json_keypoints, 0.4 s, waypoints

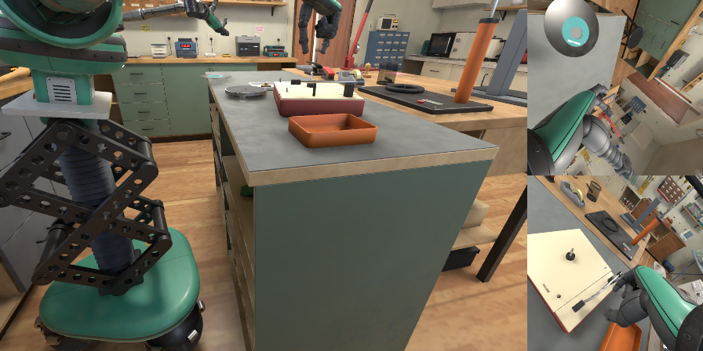R 562 -256 1035, -1 1 -100, 100 -2 -1, 22, tips 15 21 125, 15 73 126, 7 44 74, -10 40 66, -21 39 59. L 590 567 1156, 80 43 42, -26 -37 89, 96, tips 17 37 107, 21 -129 107, 4 -74 125, -13 -131 104, -30 -124 85. Base. Camera 140 -853 1057, 38 80 -47, 90 -43 1
{"right": {"points": [562.5, -257.9, 1154.8, 540.8, -255.8, 1034.9, 582.6, -256.6, 1034.6], "thumb": [14.7, 21.5, 124.7], "index": [15.1, 72.5, 126.0], "middle": [6.6, 43.9, 74.5], "ring": [-10.0, 39.8, 65.7], "little": [-21.2, 39.3, 59.4]}, "left": {"points": [493.3, 515.7, 1105.9, 574.2, 545.4, 1207.6, 604.9, 588.6, 1104.5], "thumb": [17.1, 36.8, 106.6], "index": [21.4, -129.4, 107.4], "middle": [4.3, -74.0, 125.1], "ring": [-13.1, -131.0, 104.0], "little": [-30.4, -124.0, 84.7]}, "base": [0.0, 0.0, 0.000]}

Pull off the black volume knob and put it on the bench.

{"right": {"points": [562.5, -258.0, 1154.8, 541.1, -255.9, 1035.0, 582.3, -256.7, 1034.7], "thumb": [14.8, 21.5, 124.7], "index": [15.0, 72.6, 125.9], "ring": [-10.0, 39.8, 65.8], "little": [-20.7, 39.4, 59.4]}, "left": {"points": [505.0, 415.5, 1086.2, 595.5, 420.1, 1183.9, 632.7, 453.1, 1079.1], "thumb": [16.9, 37.0, 106.3], "index": [21.4, -130.4, 106.4], "middle": [4.4, -74.5, 125.2], "ring": [-13.0, -131.5, 104.5], "little": [-30.7, -124.7, 83.3]}}
